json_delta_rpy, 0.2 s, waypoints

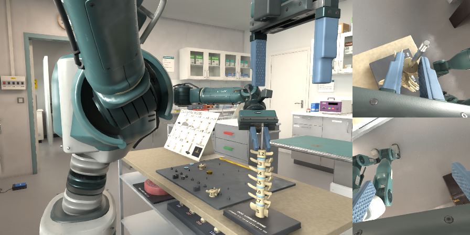R 258 -384 1255, 0 0 -100, 0 -100 0, 110. L 450 -88 1079, -28 -65 -71, -92 39 0, 21. Base. Camera -1 -672 1233, 31 95 -10, 95 -31 -1

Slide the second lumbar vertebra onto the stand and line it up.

{"right": {"position": {"x": 0.0, "y": 0.0, "z": 0.3}}, "left": {"position": {"x": -0.1, "y": -0.4, "z": 0.0}, "rotation": {"roll": 0.0, "pitch": 0.0, "yaw": -9.5}, "grip": 0.17}}
